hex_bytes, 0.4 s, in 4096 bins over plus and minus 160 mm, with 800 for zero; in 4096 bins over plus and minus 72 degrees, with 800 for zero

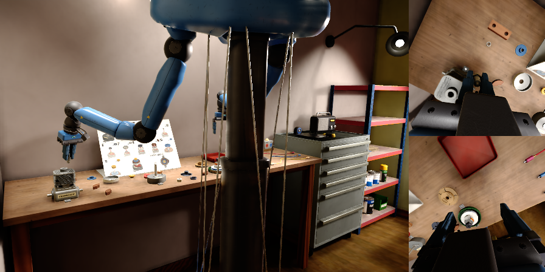R 117 250 1808, 0 100 0, 97 0 23, 94. L -610 297 1279, -25 95 19, 60 0 80, 17. Base. Camera 464, 0 15 99, 100 -1 0

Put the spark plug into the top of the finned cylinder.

8008008008008008000005B25D4720800800800FFF800800800
